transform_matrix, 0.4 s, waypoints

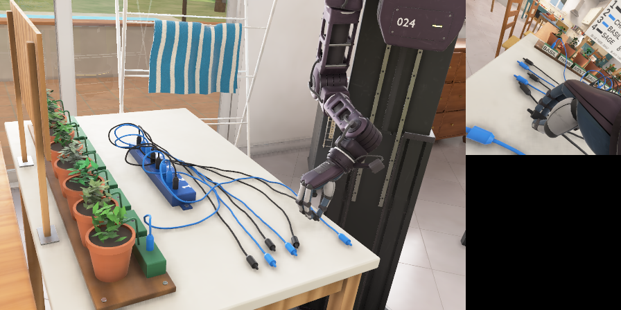R 288 -144 42, 15 2 -99, 52 -85 6, 11, tips 12 27 104, 20 50 105, 5 50 105, -8 34 49, -18 34 44. Base. Camera 1164 -142 536, -89 -20 -40, -26 96 9
matrix: 0.840 0.521 0.149 0.288 0.525 -0.851 0.019 -0.144 0.137 0.062 -0.989 0.042; gripper: 0.011; thumb: 0.012 0.027 0.104; index: 0.020 0.050 0.105; middle: 0.005 0.050 0.105; ring: -0.008 0.034 0.049; little: -0.018 0.034 0.044
base: 0.000 0.000 0.000

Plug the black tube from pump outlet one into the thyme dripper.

matrix: 0.840 0.521 0.148 0.284 0.525 -0.851 0.019 -0.146 0.136 0.061 -0.989 0.069; gripper: 0.000; thumb: 0.013 0.038 0.101; index: 0.019 0.045 0.104; middle: 0.005 0.045 0.103; ring: -0.008 0.035 0.048; little: -0.018 0.035 0.043
